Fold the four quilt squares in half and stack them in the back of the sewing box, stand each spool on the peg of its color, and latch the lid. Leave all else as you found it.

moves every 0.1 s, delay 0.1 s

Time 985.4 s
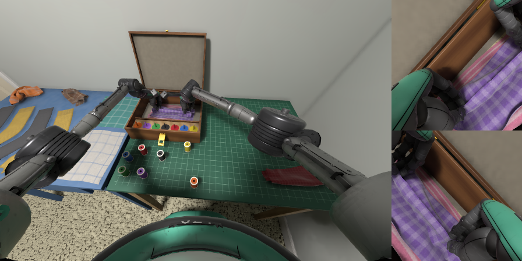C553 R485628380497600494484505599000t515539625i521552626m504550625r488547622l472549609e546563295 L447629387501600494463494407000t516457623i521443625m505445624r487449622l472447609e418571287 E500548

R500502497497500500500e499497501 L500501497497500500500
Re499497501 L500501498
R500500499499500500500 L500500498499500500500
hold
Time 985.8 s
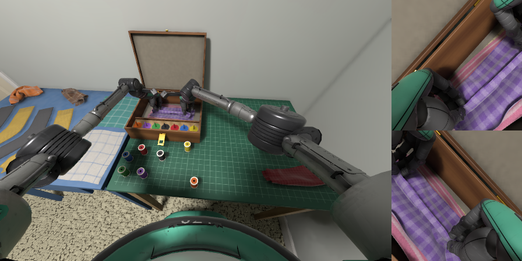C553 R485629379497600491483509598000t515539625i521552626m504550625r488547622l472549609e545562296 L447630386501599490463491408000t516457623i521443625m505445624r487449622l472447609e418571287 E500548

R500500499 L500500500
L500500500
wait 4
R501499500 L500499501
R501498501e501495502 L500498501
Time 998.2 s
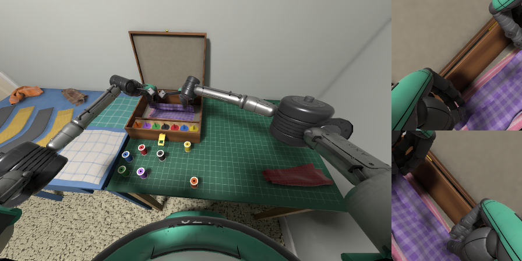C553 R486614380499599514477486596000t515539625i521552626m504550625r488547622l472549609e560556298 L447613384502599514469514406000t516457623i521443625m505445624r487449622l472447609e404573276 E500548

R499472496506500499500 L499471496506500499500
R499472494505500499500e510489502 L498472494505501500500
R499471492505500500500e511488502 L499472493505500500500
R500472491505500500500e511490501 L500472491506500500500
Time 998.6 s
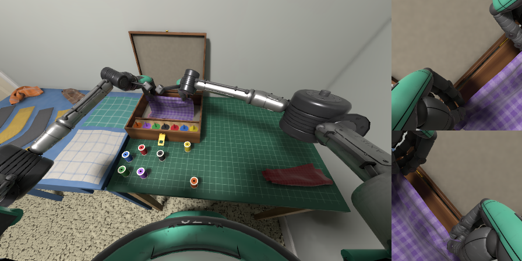C553 R485602378500597523476478595000t515539625i521552626m504550625r488547622l472549609e565552299 L447600382503597523470523407000t516457623i521443625m505445624r487449622l472447609e399571273 E500548

R501472491505500499500e510491501 L500472491506500500500
R501472492505500499500e509490501 L501472491504500499500
R502471492504500500500e510489500 L502471492503500499500
R504469491503500500500 L504468492503500500500
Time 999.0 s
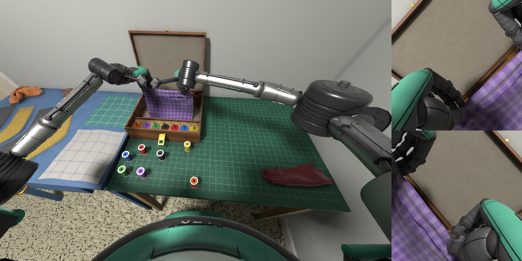C553 R486589375500595531476470592000t515539625i521552626m504550625r488547622l472549609e569547299 L447588378504595530470530409000t516457623i521443625m505445624r487449622l472447609e395568271 E500548

R505468490502500500500 L505468490503500500500
R507468489502500500500 L507468488
R508468489502500499500 L508468488502501500500
R509472489502500499500e513486498 L509472489502501500500
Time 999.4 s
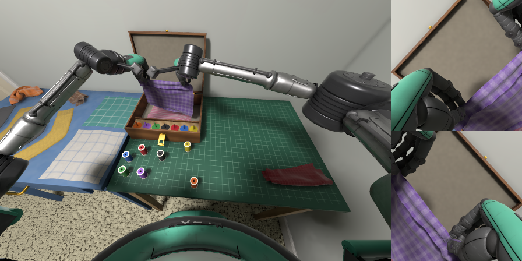C553 R488575371500594534476467591000t515539625i521552626m504550625r488547622l472549609e574543299 L449574374504594534470534411000t516457623i521443625m505445624r487449622l472447609e393566271 E500548

R509477489502500500500 L509477489502500500500
R510485489 L510485490
R511491490501500500500 L511491491501500500500
R514496492 L514495492
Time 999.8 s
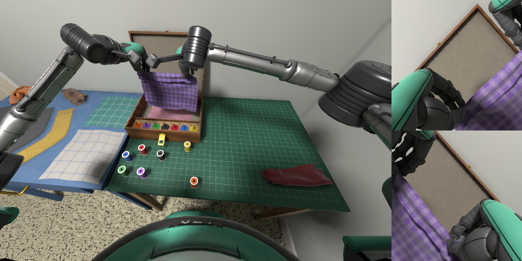C553 R492566366500593537476464590000t515539625i521552626m504550625r488547622l472549609e579539297 L453566370504593537470536412000t516457623i521443625m505445624r487449622l472447609e393564272 E500548

R517498494 L517498493
R521499494 L521498495
R525499495 L525499495
R529499496 L529499496
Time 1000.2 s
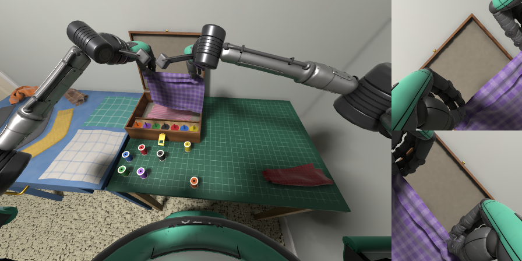C553 R499565363500593538476464590000t515539625i521552626m504550625r488547622l472549609e585540295 L460564367504593537470537412000t516457623i521443625m505445624r487449622l472447609e396565274 E500548

R532498497e527496485 L531499497
R533499498 L533499498
R534499498 L533499498
R534499499 L534499499e521500515
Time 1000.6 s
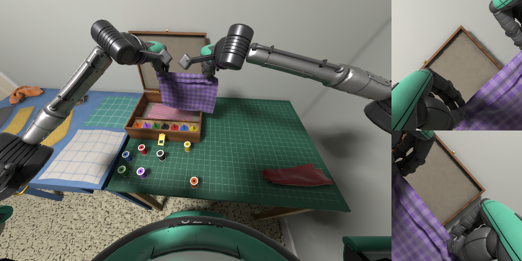C553 R514565362500593537476464590000t515539625i521552626m504550625r488547622l472549609e599539286 L475564366504593537470537412000t516457623i521443625m505445624r487449622l472447609e406568282 E500548

R535499500 L535500499e522499515
R534499500 L534499500
R533500500 L533500501
R532500501 L531499501
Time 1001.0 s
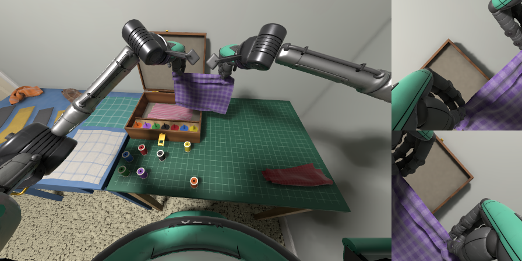C553 R527565362500593537476464590000t515539625i521552626m504550625r488547622l472549609e607539279 L489564365504593537470536412000t516457623i521443625m505445624r487449622l472447609e413567287 E500548

R531500502 L530500501
R531500502 L531500502
R532501503 L532501503
R534502503e514495479 L533503503
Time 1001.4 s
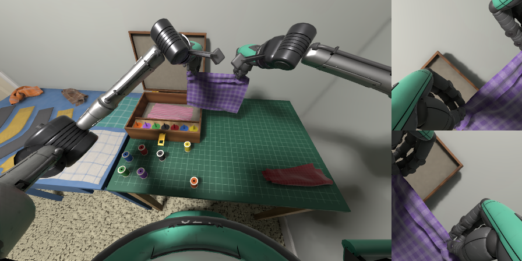C553 R543565362500593537476464590000t515539625i521552626m504550625r488547622l472549609e616539268 L504564366504593537470537412000t516457623i521443625m505445624r487449622l472447609e427567292 E500548

R535504503 L534504503
R535504504 L534505503
R534506504 L533505504
R532507504 L531506504e524494505
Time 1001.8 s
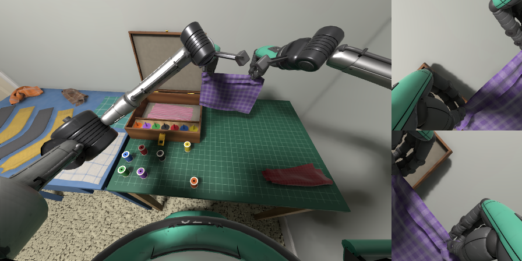C553 R558567364500593537476464590000t515539625i521552626m504550625r488547622l472549609e621538260 L519566367504593537470536412000t516457623i521443625m505445624r487449622l472447609e440565295 E500548

R529507504 L528507504
R524508504 L524508504
R519509503 L519509503
R514511502 L513511503
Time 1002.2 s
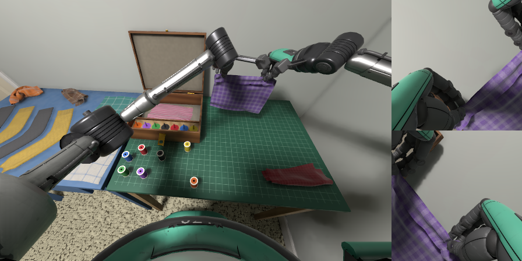C553 R569570366500593537476464590000t515539625i521552626m504550625r488547622l472549609e623538255 L531569369504593537470537412000t516457623i521443625m505445624r487449622l472447609e449563296 E500548

R509513503 L509514503
R506518504 L505519504
R504524505 L503525505
R502527506 L502526506
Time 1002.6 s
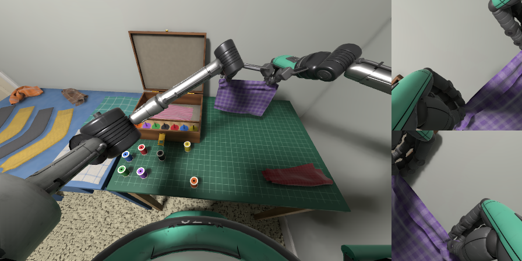C553 R573578367500593537476464590000t515539625i521552626m504550625r488547622l472549609e623540255 L535577371504593537470537412000t516457623i521443625m505445624r487449622l472447609e451566295 E500548

R501525506 L500525506
R500519504 L499520505
R499514503 L499514503
R499507501 L499507501
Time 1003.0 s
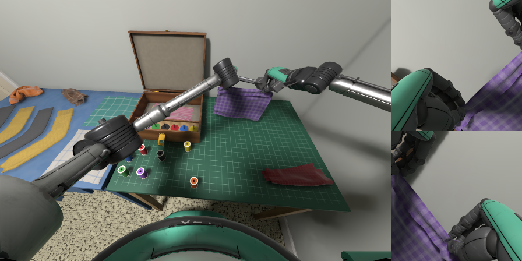C553 R574587369500593537476464590000t515539625i521552626m504550625r488547622l472549609e622542257 L535587373504593537470537412000t516457623i521443625m505445624r487449622l472447609e451569293 E500548

hold
hold
hold
hold
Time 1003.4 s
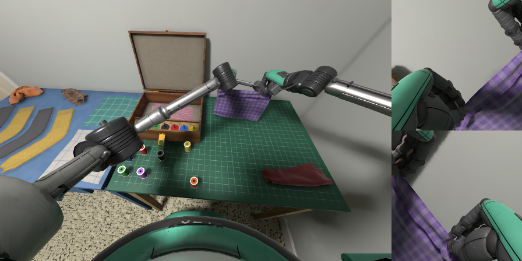C553 R574589370500593537476464590000t515539625i521552626m504550625r488547622l472549609e622543257 L535588373504593538470537412000t516457623i521443625m505445624r487449622l472447609e451569293 E500548

hold
hold
hold
hold
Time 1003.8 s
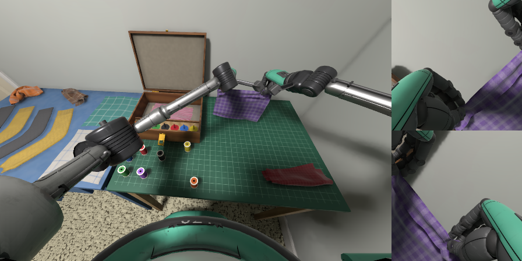C553 R574588370500593537476464590000t515539625i521552626m504550625r488547622l472549609e622543257 L535588373504593538470537412000t516457623i521443625m505445624r487449622l472447609e451569293 E500548

hold
hold
R500500500
R500502500 L500502500
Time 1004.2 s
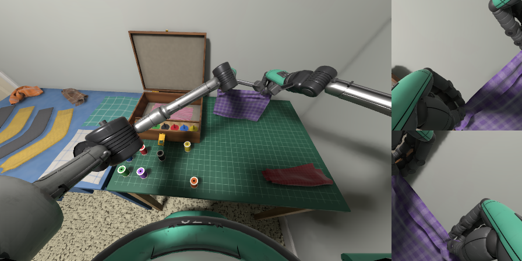C553 R574588370500593537476464590000t515539625i521552626m504550625r488547622l472549609e622543257 L535588373504593538470537412000t516457623i521443625m505445624r487449622l472447609e451569293 E500548

R500505500499500500500 L500505500499499500500
R500508500e499497503 L500508500498499500500
R500510500499500500500e499499502 L499510499498500499500
R500511499498500500500 L499512499498500499500
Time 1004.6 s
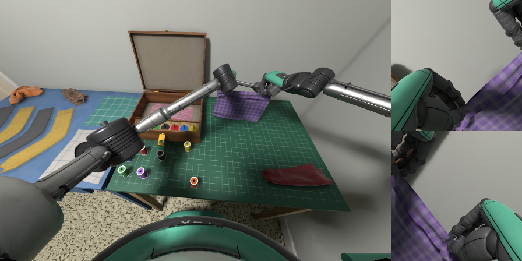C553 R574591370500593536476465591000t515539625i521552626m504550625r488547622l472549609e621542257 L535590373504593536470536411000t516457623i521443625m505445624r487449622l472447609e452570292 E500548

R500513497 L499513498498500500500
R501512495498500500500 L500513495497500500500e499502500
R501511493497500500500 L500511493497500500500
R500511490497500500500 L499510490497500500500
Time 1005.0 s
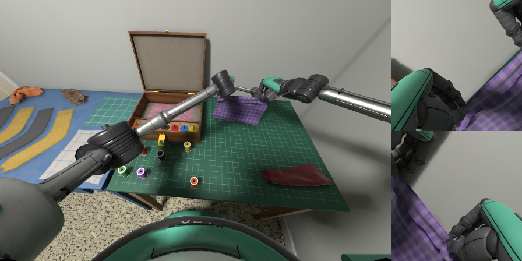C553 R574597368500594533476468592000t515539625i521552626m504550625r488547622l472549609e621544257 L535596372504595532471532410000t516457623i521443625m505445624r487449622l472447609e451572291 E500548

R499510488497500500500 L499510488497500501500
R499509488497500500500 L499510488497500501500
R499509489497500500500 L499509488497500500500
R499510489497500500500 L499510489497500500500
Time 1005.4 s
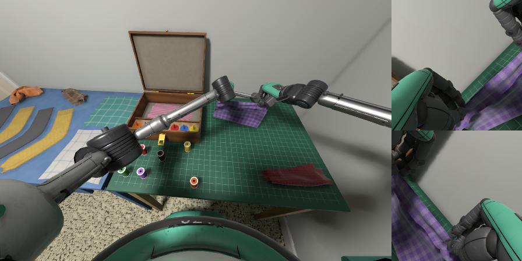C553 R573601363500596529476472593000t515539625i521552626m504550625r488547622l472549609e622544255 L535601367504596528470528409000t516457623i521443625m505445624r487449622l472447609e450574290 E500548

R499510489497500500500 L499510490497500500500
R500510489497500500500 L499510489497500500500
R500510489497500501500 L499510489497500500500
R499510489497500501500 L499510489497500500500
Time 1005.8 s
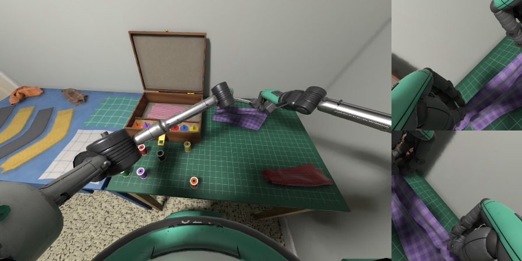C553 R573605359500597525476475594000t515539625i521552626m504550625r488547622l472549609e623544254 L534605362504597525470525408000t516457623i521443625m505445624r487449622l472447609e449576289 E500548

R499510489497500500500 L499509489497500501500
R500510489497500500500 L499509489497500501500
R500509489497500500500 L500510489497500500500
R500509489497500500500 L499510489497500500500
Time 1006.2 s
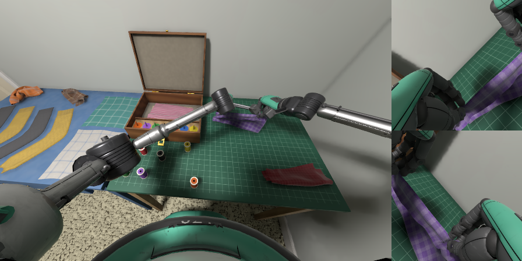C553 R573610353499598520477480595000t515539625i521552626m504550625r488547622l472549609e623544252 L534609357503598520470520407000t516457623i521443625m505445624r487449622l472447609e448579286 E500548

R499510489497500500500 L499510490497500500500
R499510489496500500500 L499510490497500500500
R500510490496500500500 L499510489496500500500
R500510490497500500500 L499510489496500501500
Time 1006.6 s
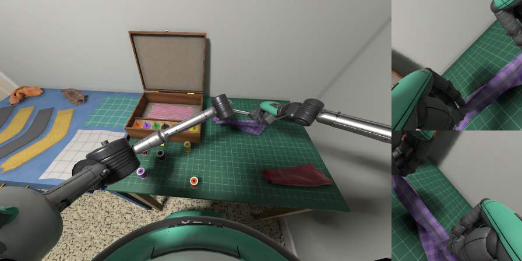C553 R572615349499599515477485596000t515539625i521552626m504550625r488547622l472549609e624545251 L534614352503599515470516406000t516457623i521443625m505445624r487449622l472447609e447582285 E500548

R499511489497500500500 L499511490497500501500e498502499
R499511489497500500500 L499511490497500500500
R500511490496500500500 L499511490496500500500
R500511490496500500500 L499511489496500500500
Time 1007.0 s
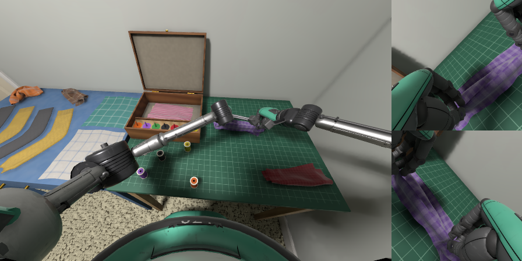C553 R572620344499599511477489597000t515539625i521552626m504550625r488547622l472549609e624545250 L533619347503599510470510405000t516457623i521443625m505445624r487449622l472447609e446583283 E500548

R499511490497500500500 L500510489497500500500
R500510489497500500500 L499510489497500500500
R500510489496500501500 L499510490496500500500
R499509489496500501500 L499509490496500501500
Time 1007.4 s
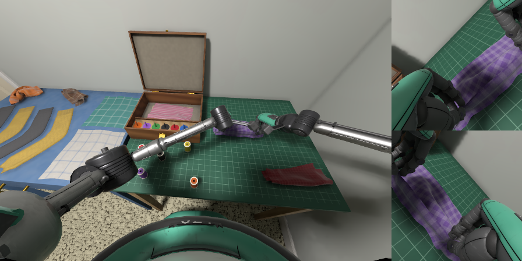C553 R572624339499600505477494597000t515539625i521552626m504550625r488547622l472549609e624545249 L533624342503600505470506405000t516457623i521443625m505445624r487449622l472447609e446585281 E500548

R499508489497500500500 L499508489497500501500
R499506488497500500500 L499507487497500500500
R499505486497500500500 L499506486497500500500
R499504484497500500500 L499504485497500500500
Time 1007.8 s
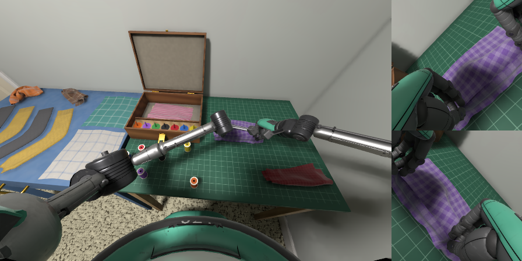C553 R571628334498600501477499597000t515539625i521552626m504550625r488547622l472549609e625545247 L533627337502600500470501405000t516457623i521443625m505445624r487449622l472447609e445587279 E500548

R499504483497500500500 L499503483497500500500
R500504486497500500500 L499503486497500500500
R500505490497500500500 L499505491497500500500
R500509497499500500500 L500509497499500500500
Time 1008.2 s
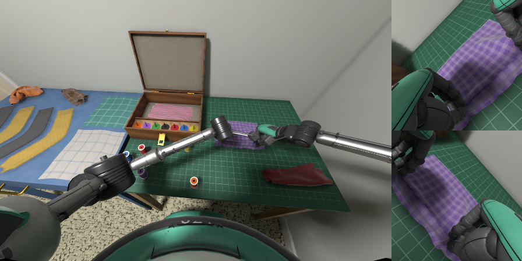C553 R571630327498600496477503597000t515539625i521552626m504550625r488547622l472549609e625544245 L532629331502600496470497405000t516457623i521443625m505445624r487449622l472447609e444589278 E500548

R500512503502500500500 L500512503502500500500
R500511506503500500500 L500510506503500500500
R500508507 L500508507503500500500
R501505507502500500500e498500507 L500505507
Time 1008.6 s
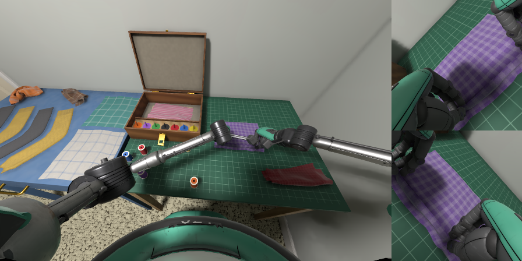C553 R571634328498600498477501597000t515539625i521552626m504550625r488547622l472549609e624547247 L532633332502600498470499404000t516457623i521443625m505445624r487449622l472447609e444590277 E500548

R501503506e499499505 L500503505501500500500
L500501503
hold
hold
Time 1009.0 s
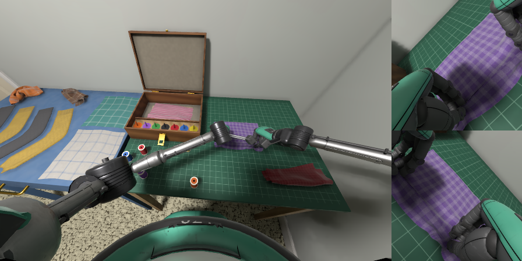C553 R571636330498600500477500597000t515539625i521552626m504550625r488547622l472549609e624547248 L533635334502600499470500405000t516457623i521443625m505445624r487449622l472447609e445590277 E500548

hold
Rt500508497i500495498m500500499r500502500l500502501 Lt500498499i499503499m499500500r500498500l500499500
R500500501t500500499i500503499m500507500r499510501l498508501 Lt499506500i500497500m499495501r500492500l499493500
Rt500490500i500512500m500512500r500515501l499517501 L500500501t499514501i500491500m500489501r500486500l500487500
Rt500486500i500515500m500512500r500516500l500518500 Lt499516502i500489501m500488501r500485500l500486500
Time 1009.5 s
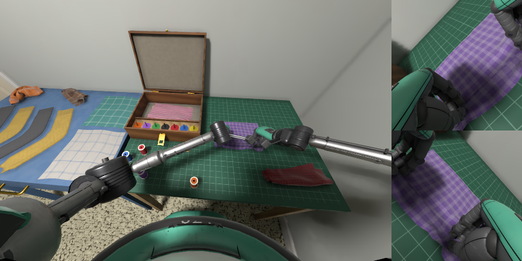C553 R571636331498600500477500597000t515539624i521554626m504554625r487552622l471554610e624547248 L533635334502600499470500404003t516460623i521442625m504442625r487444622l472443609e445589277 E500548

Rt500487501i500513500m500512501 Lr500491500
Rr500508499l501507499 Lt500506500i500496500r500495500l501494500
Rt500498500m500504500
Rr500503500
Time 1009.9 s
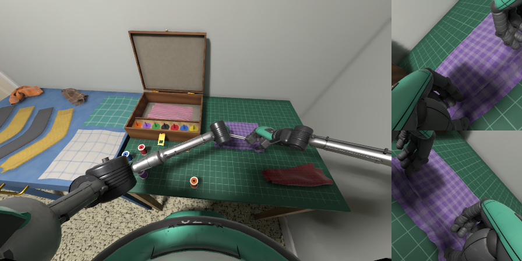C553 R571635331498600500477500597028t515525625i521568626m504568626r487567621l472570609e624547248 L533635334502600499470500404027t515474624i521432625m504432626r487432622l472430609e445589277 E500548

hold
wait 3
R500499501 L500500501
Le499497503
R500500501
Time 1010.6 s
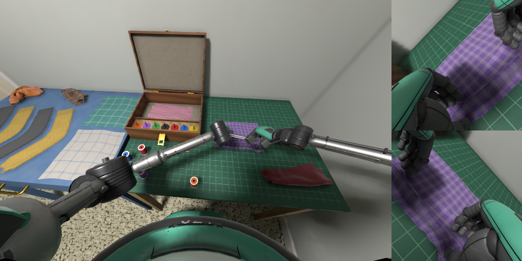C553 R571635331498600500477500597028t515526624i521569626m504568625r487569622l472571609e624547248 L533635335502600499470500405028t515475624i521432625m504432626r487431622l473429609e445589277 E500548

R500500501 L499499501
R500500501 L500500501
L500500501
R500499501 L500499501
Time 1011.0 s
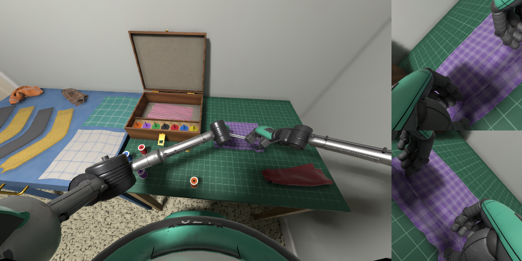C553 R571636331498600500477500597028t515526624i521569626m504568625r487569622l472571609e624547249 L533635335502600499470500404028t515475624i521432625m504432626r487431622l473429609e445589278 E500548

R500499501 L500499501
hold
R500500500
hold
R500500500
hold
L500500501
R500501500 L500501502
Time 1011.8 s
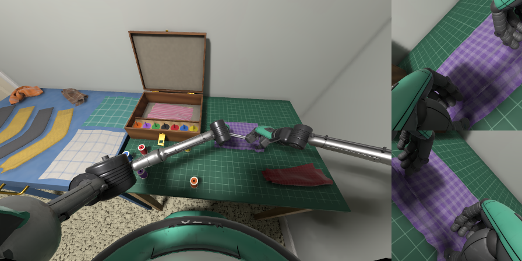C553 R572635332498600500477500597028t515526624i521569626m504568625r487569622l472571609e624547249 L533635335502600499470500404028t515475624i521432625m504432626r487431622l473429609e445589278 E500548

R500502500 L500501502
L500501502
R500502500 L500502502
hold
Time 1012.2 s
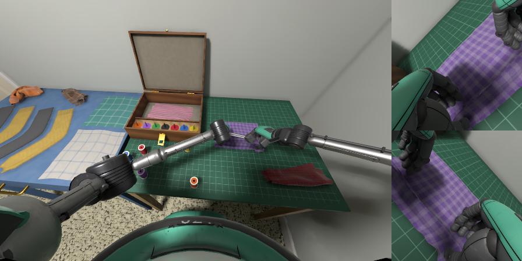C553 R572636332498600500477500597028t515526624i521569626m504568625r487569622l472571609e624547249 L533635336502600499470500405028t515475624i521432625m504432625r487431622l473429609e445588278 E500548

L499502500
hold
Lm500498500
Rt499499500 L500502500
R500501500
Lm500498501
Lr500502500l500502500
Lt500495499i500502500m501500500r500505500l500505500
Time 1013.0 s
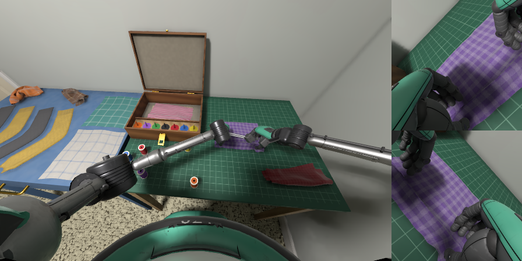C553 R572636332498600500477500597028t515525624i521569626m504568625r487569622l472571609e624547249 L533636337502600500470500405028t515475624i521432625m504432625r487431622l473429609e445589278 E500548

Rt500500501 Lt501491498i500504499m500501499
hold
Lm500501500l500502500
R500502499t500499500m500501500r500501500 Lt500500501i500502500r500501500
